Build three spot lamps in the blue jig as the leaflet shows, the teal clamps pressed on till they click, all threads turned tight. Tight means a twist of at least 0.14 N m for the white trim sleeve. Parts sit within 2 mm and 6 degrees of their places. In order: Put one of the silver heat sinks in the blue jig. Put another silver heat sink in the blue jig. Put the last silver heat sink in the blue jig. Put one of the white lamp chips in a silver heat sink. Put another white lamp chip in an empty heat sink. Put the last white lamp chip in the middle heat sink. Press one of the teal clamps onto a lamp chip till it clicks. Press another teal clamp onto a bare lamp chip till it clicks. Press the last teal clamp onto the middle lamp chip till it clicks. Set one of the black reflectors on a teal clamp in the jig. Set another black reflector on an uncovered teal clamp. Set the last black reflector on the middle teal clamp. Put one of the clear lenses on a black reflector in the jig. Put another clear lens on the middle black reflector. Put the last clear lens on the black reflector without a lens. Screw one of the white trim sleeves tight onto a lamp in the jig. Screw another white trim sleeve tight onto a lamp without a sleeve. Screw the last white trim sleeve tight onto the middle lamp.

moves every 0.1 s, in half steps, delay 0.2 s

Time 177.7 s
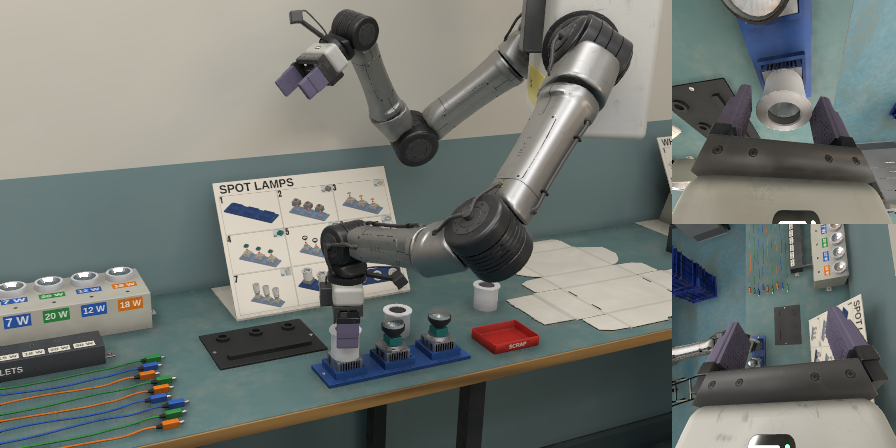C518 R481564657433560457452510587094e547600715 L509667594500600500507500400073e559597534

L500496500
L501476502
L503454505500498500500
L511448517500488500500
L520458530499476498500
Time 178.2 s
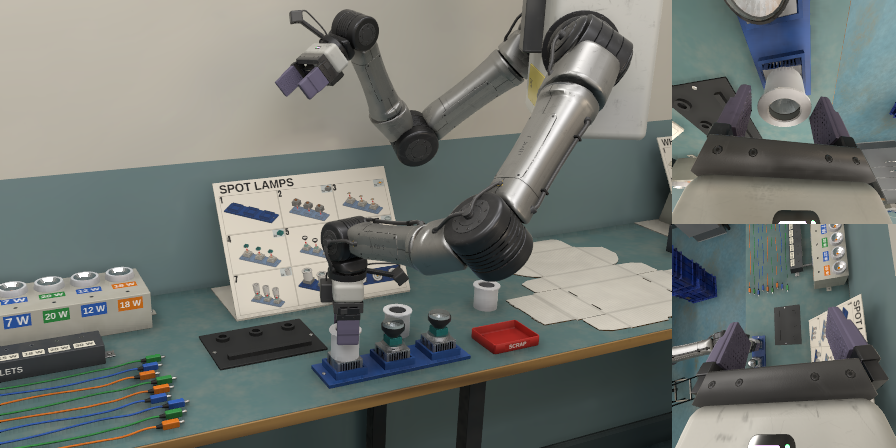C518 R481564657433560457452510587094e547600715 L509664594500600500506500400073e559597533

L528478546499466498500
L531492552500462500500
L534500554500460500500
L534500554500458500500
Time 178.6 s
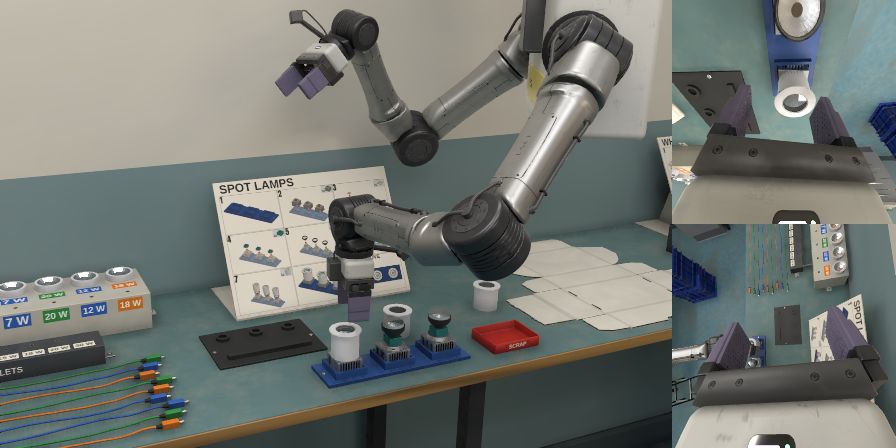C518 R481564657433560457452510587094e547600715 L513657601500600500525500403073e558597534

L535500556500458500500
L534500554500458500500
L534500554500460500500
L534500554500460500500
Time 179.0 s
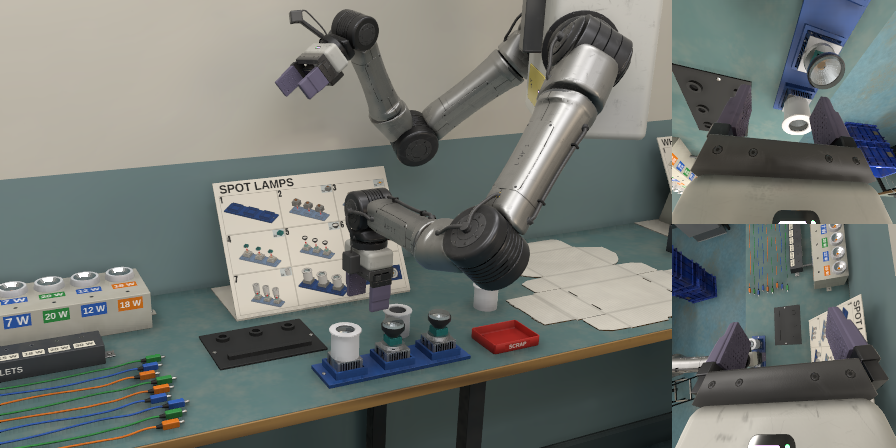C518 R481564657433560457452510587094e547600715 L521657614500600500555500416073e560605542

L534500554500460500500
L534500554500460500500
L534500554500460500500
L534502554500458500500
